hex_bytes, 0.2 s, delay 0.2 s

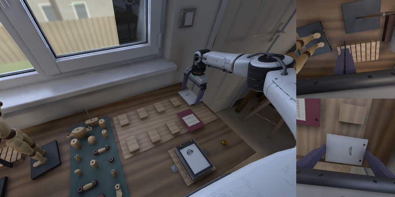R 261 532 568, 0 100 0, -41 0 91, 123. L -563 469 172, -5 100 9, -88 0 -47, 2. Base. Camera 568, 0 70 71, 100 0 0

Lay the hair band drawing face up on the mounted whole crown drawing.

8E56E869B81C8067FD1147CE8085D5800800800FFF800800800
